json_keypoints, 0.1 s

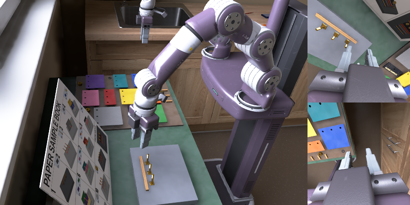R 373 -358 983, 2 3 -100, 0 -100 -3, 37. L 486 276 910, 4 -3 -100, 46 -88 5, 37. Base. Camera 623 941 1555, -20 -79 -59, -98 19 8
{"right": {"points": [370.6, -362.2, 1102.6, 373.3, -329.9, 983.6, 373.3, -386.9, 981.8]}, "left": {"points": [480.6, 278.8, 1029.5, 499.2, 250.4, 910.9, 472.7, 300.7, 908.3]}, "base": [0.0, 0.0, 0.000]}

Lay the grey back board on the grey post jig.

{"right": {"points": [396.1, -320.6, 1088.2, 402.5, -284.1, 970.5, 402.1, -341.0, 966.7]}, "left": {"points": [491.0, 256.5, 1025.4, 511.5, 223.9, 908.2, 488.4, 275.6, 903.6]}, "base": [0.2, 0.0, 0.000]}
